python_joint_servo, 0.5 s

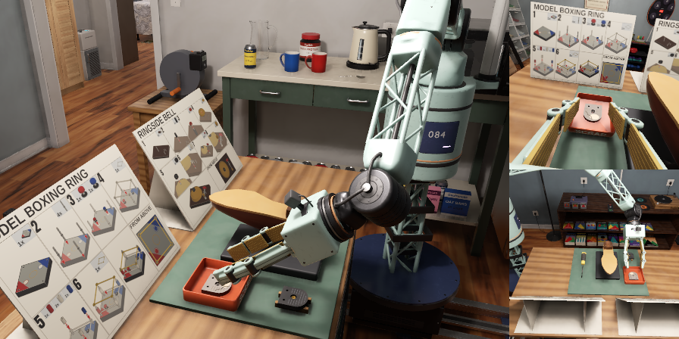R joints 28 72 64 -68 59 -52, 810 -727 907, -27 -76 -59, -94 34 -1, 75. Torso joints 229. Base. Camera 1602 -733 1505, -90 5 -43, 6 100 1
arm.servo_j([0.494, 1.257, 1.122, -1.195, 1.033, -0.907])
arm.gripper.move(0.075)
torso.move(0.229)
base.move(0.000, 0.000, 0.000)

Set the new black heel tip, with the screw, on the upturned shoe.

arm.servo_j([0.382, 1.245, 1.145, -1.158, 1.131, -0.854])
arm.gripper.move(0.076)
